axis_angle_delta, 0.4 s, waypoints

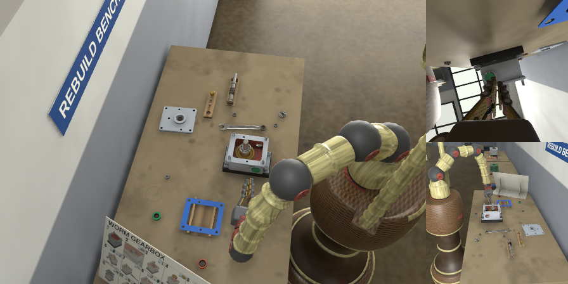R 397 233 103, 42 -89 -19, 90 38 21, 2. Base. Camera 110 831 1465, 32 -43 -85, -84 -55 -4

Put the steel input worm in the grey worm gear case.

position: 2.1 9.7 6.4; rotation: 0.92 -0.35 -0.16 38.7; gripper: 3.6
base: 0.0 0.1 0.1
